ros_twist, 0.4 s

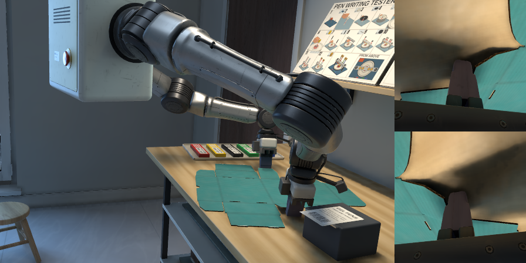R 413 -334 17, 12 21 -97, -49 -84 -24, 0. L 602 -7 17, -12 -21 -97, -48 -84 24, 0. Base. Camera -350 -1036 422, 53 82 -21, 85 -53 6

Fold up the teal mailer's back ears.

right_twist: {linear: {x: 0.028, y: 0.048, z: 0.066}, angular: {x: 0.05, y: -0.04, z: 0.00}}
right_gripper: {position: 0.000}
left_twist: {linear: {x: -0.028, y: -0.049, z: 0.066}, angular: {x: -0.05, y: 0.03, z: 0.00}}
left_gripper: {position: 0.000}
cmd_vel: {linear: {x: 0.000, y: 0.000}, angular: {z: 0.000}}
